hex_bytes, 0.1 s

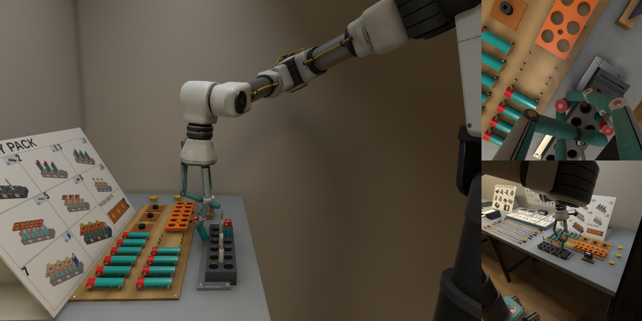R -98 281 602, -4 100 0, 100 3 7, 43, tips 0 53 154, 13 6 202, -14 7 202. Base. Camera 351, 1 21 98, 100 -5 0

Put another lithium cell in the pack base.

7FD8327FD7027FB800D75800800800800800800800800800800800800
